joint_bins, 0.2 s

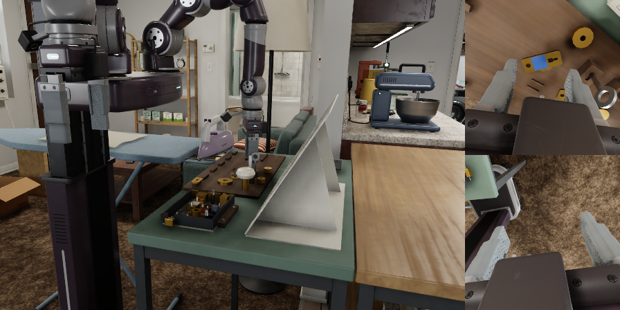R joints 66 12 20 117 1 31 -67, 190 -477 248, 1 1 -100, 0 -100 -1, 94. L joints -6 44 28 109 -13 -1 38, 362 154 54, 0 0 -100, 31 -95 0, 64. Torso joints 871. Base. Camera 532 -983 352, -19 95 -25, 98 20 1

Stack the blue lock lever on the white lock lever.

128 128 128 128 128 128 128 255 127 127 130 126 94 129 92 173 128 128 128 128
